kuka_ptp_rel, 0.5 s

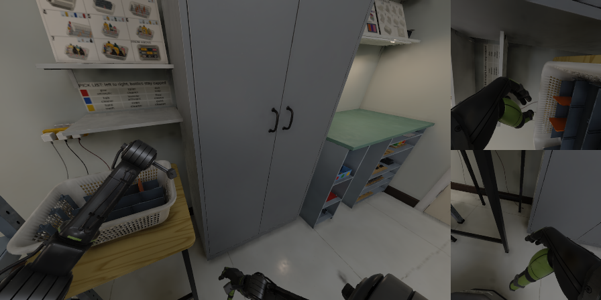R joints -9 29 -32 87 11 -27 61, 349 -174 442, 0 46 -89, 96 -24 -13, 96, tips 15 -10 124, 21 99 126, 4 103 125, -13 104 121, -28 103 103. L joints 70 -1 -48 74 1 -82 1, 678 18 962, 50 50 -71, -82 54 -20, 17, tips 14 -31 124, 23 -63 125, 6 -63 125, -10 -40 66, -21 -39 60. Torso joints 291. Base. Head -29 29. Camera 104 -46 1287, 77 -42 -48, -48 -88 0

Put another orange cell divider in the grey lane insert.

R: PTP_REL {A1 0.08, A2 0.06, A3 -0.07, A4 -0.12, A5 0.16, A6 0.10, A7 -0.03}
L: PTP_REL {A1 0.06, A2 -0.13, A3 -0.05, A4 -0.25, A5 -0.03, A6 0.09, A7 0.02}
L: GRIP(17.2)
SET_base({forward -115.3, left 27.0, turn_left 6.77})
